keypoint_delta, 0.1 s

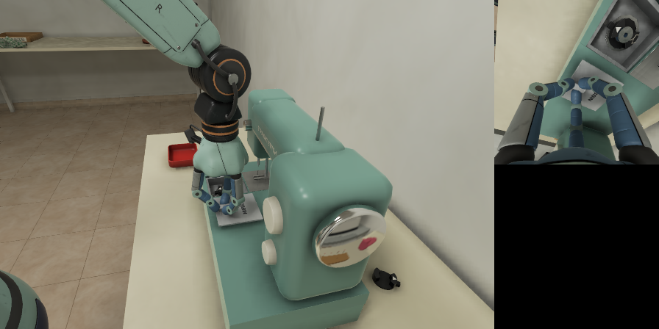R -40 349 420, 0 100 1, 97 0 25, 8, tips 0 -12 146, 11 6 146, -11 6 146. Base. Camera 447, 1 52 85, 100 -2 0

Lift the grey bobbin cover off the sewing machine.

R500506499509500501493500497t500515492i481491488m520490488
